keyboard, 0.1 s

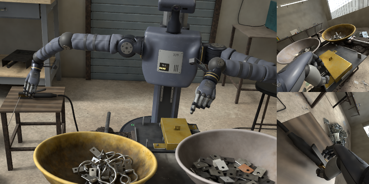R -588 845 1746, -30 95 7, 13 11 -98, 45, tips 15 17 124, 21 77 125, 4 77 125, -12 78 122, -28 79 109. L 258 585 1143, -36 92 -17, 20 25 95, 24, tips 15 -19 124, 15 -74 125, 7 -44 74, -10 -40 66, -22 -39 59. Base. Camera 1296, 3 42 91, 100 -6 0

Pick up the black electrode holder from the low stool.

R> f2
